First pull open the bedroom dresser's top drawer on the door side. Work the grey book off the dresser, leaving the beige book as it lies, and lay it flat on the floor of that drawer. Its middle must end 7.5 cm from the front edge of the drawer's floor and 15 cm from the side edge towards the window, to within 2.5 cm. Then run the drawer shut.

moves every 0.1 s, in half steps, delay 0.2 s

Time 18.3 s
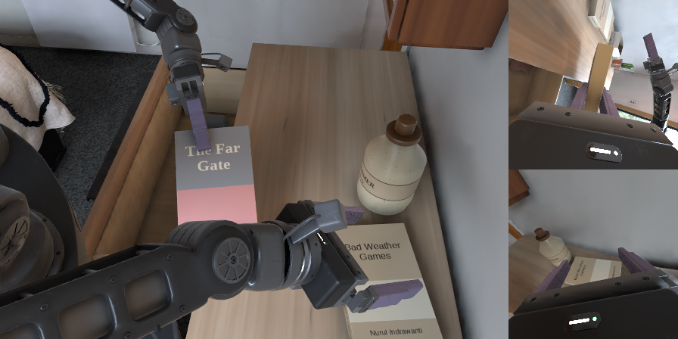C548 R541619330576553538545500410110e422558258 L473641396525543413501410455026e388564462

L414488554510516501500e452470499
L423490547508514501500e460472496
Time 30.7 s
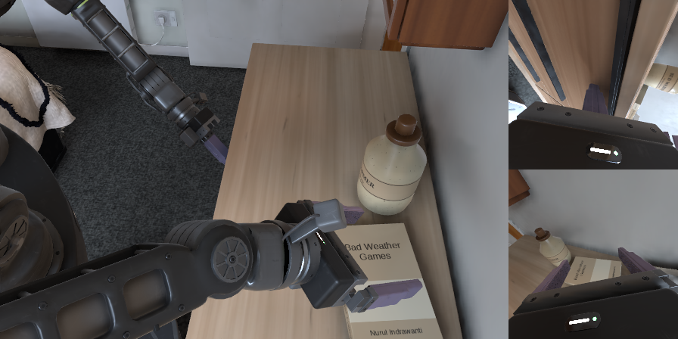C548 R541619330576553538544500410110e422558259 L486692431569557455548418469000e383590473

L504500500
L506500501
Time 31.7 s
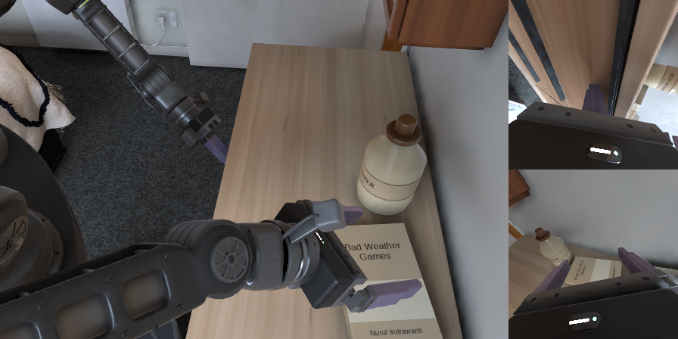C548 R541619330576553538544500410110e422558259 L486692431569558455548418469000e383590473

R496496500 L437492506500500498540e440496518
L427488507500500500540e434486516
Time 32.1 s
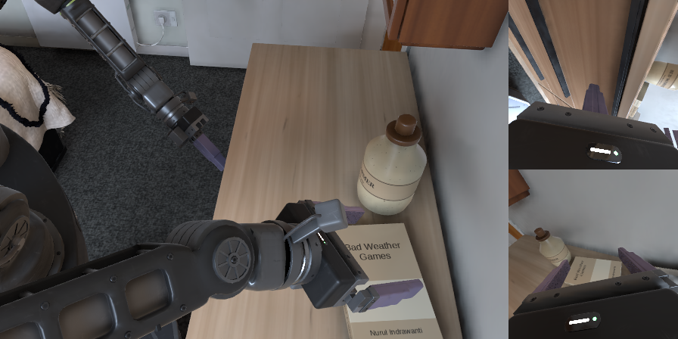C548 R541619330576553538545500410110e422558259 L475691432569557456548418469000e371589477

L427470505500502500540
L437472504498500500540
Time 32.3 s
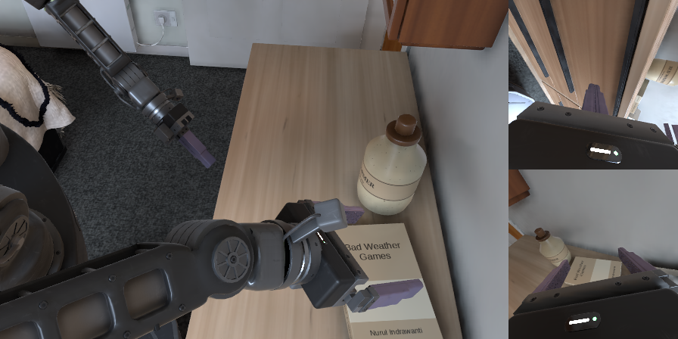C548 R541619330576553538545500410110e422558259 L467688433569558456548418469008e363585477

L453480504498500500540
L472488501500502500540
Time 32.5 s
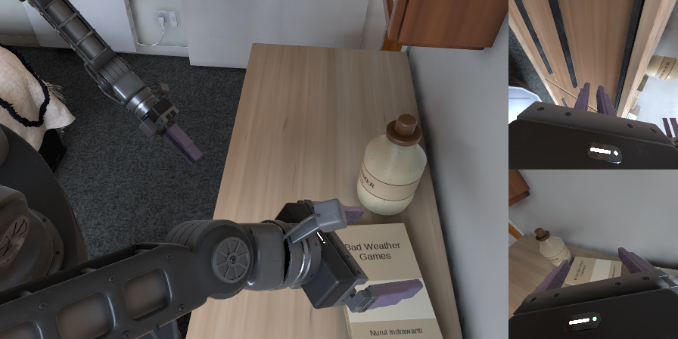C548 R541619330576553538545500410110e422558259 L459685434569558456548418469026e357581477

L488494501500502500540
L496498500500500500540
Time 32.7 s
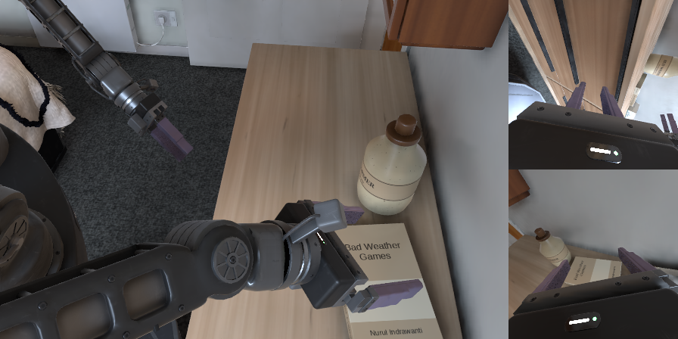C548 R541619330576553538544500410110e422558259 L455684434569557456548418469040e356579477

L498498500500500500540
L498498498500500500540
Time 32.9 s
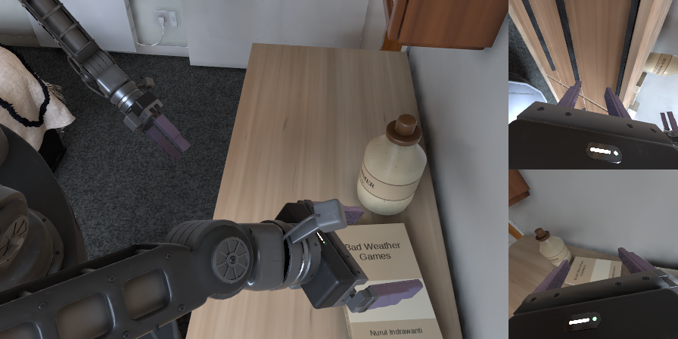C548 R541619330576553538544500410110e422558259 L454683435569558456548418469062e355578476

L500500500500500500534
L500500500
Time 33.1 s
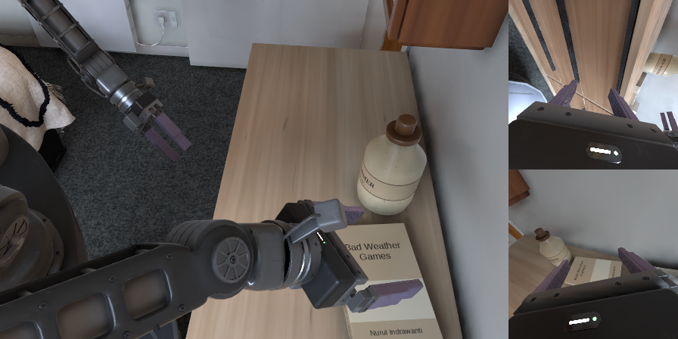C548 R541619330576553538544500410110e422558259 L454683435569558456548418469080e355578476

hold
hold
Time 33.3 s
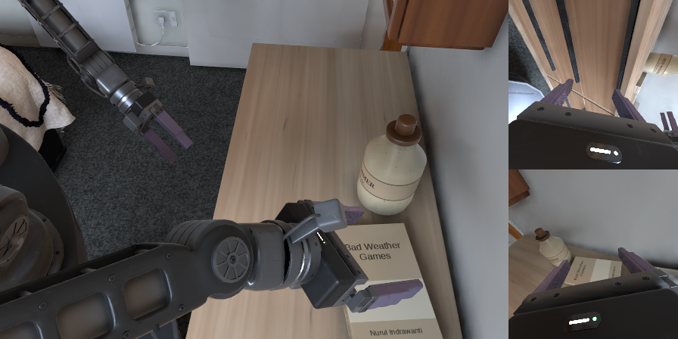C548 R541619330576553538544500410110e422558259 L454683435569558456548418469098e355578476

hold
hold
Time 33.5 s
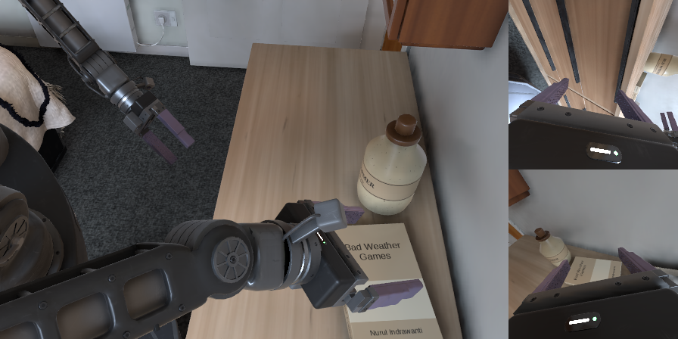C548 R541619330576553538544500410110e422558259 L454683435569558456548418469110e355578476

hold
hold
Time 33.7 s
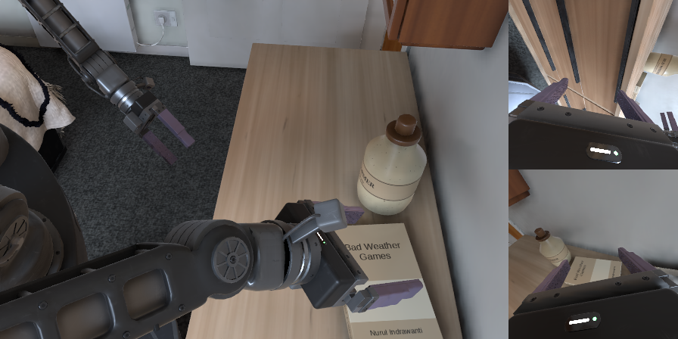C548 R541619330576553538544500410110e422558259 L454683435569558456548418469110e355578476

hold
hold
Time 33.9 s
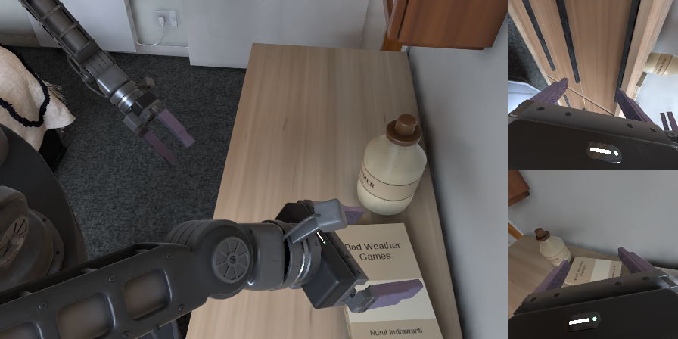C548 R541619330576553538544500410110e422558259 L454683435569558456548418469110e355578476

hold
hold
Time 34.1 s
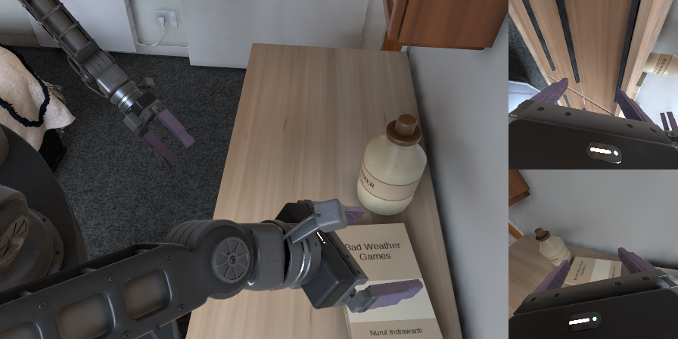C548 R541619330576553538544500410110e422558259 L454683435569558456548418469110e355578476

hold
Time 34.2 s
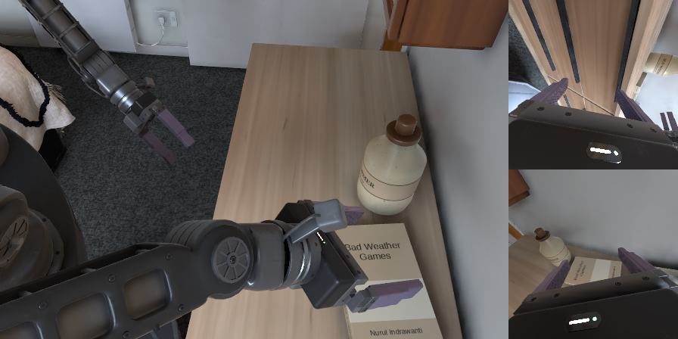C548 R541619330576553538544500410110e422558259 L454683435569558456548418469110e355578476

hold
hold
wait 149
done
